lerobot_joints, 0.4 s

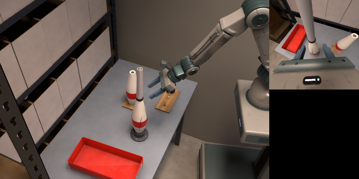R joints -21 23 -15 128 -22 -20 21, 603 85 330, 73 15 -67, 20 -98 1, 62. Torso joints 560. Base. Camera 531 1066 1325, 11 -70 -71, -99 -15 -1
{"j1.pos": -20.9, "j2.pos": 23.2, "j3.pos": -15.1, "j4.pos": 128.1, "j5.pos": -21.8, "j6.pos": -20.0, "j7.pos": 21.4, "grip.pos": 56, "t1.pos": 559.9, "forward.pos": 0.0, "left.pos": 0.0, "turn_left.pos": 0.0}

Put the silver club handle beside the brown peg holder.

{"j1.pos": -25.5, "j2.pos": 23.8, "j3.pos": -18.0, "j4.pos": 127.2, "j5.pos": -15.4, "j6.pos": -20.7, "j7.pos": 19.1, "grip.pos": 56, "t1.pos": 559.9, "forward.pos": 0.1, "left.pos": 0.0, "turn_left.pos": 0.0}
